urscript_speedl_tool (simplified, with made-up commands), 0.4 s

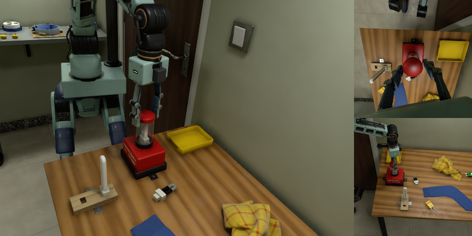R -49 406 648, -1 100 0, 65 0 76, 66. Camera 597, 6 53 85, 99 -11 0

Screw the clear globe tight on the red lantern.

speedl(in_tool([0.000, -0.001, 0.001, 0.02, 0.00, -1.91]), a=5)
rq_move(133)
